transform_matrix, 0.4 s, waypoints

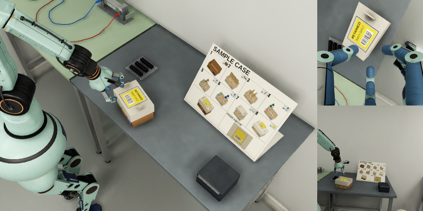R 299 -153 211, 41 -4 -91, -91 10 -41, 50, tips 0 -33 146, 29 17 146, -29 17 147. Base. Camera -41 -926 1217, 35 48 -80, 80 -60 -1
matrix: -0.109 -0.905 0.410 0.299 -0.994 0.102 -0.041 -0.153 -0.005 -0.412 -0.911 0.211; gripper: 0.050; thumb: 0.000 -0.033 0.146; index: 0.029 0.017 0.146; middle: -0.029 0.017 0.147
base: 0.000 0.000 0.000

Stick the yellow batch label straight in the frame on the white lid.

done
